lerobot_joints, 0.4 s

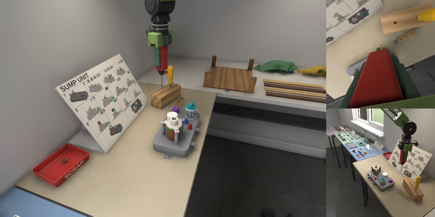R joints 9 44 87 0 50 -15, 938 -131 259, -1 1 -100, 10 -99 -1, 41. Torso joints 761. Camera 387 480 546, 56 -63 -53, -75 -66 -2
{"j1.pos": 8.5, "j2.pos": 43.9, "j3.pos": 87.0, "j4.pos": 0.4, "j5.pos": 49.6, "j6.pos": -14.7, "grip.pos": 40, "t1.pos": 761.2}

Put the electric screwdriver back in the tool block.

{"j1.pos": 11.7, "j2.pos": 49.2, "j3.pos": 76.3, "j4.pos": 0.4, "j5.pos": 54.2, "j6.pos": -16.6, "grip.pos": 30, "t1.pos": 761.3}
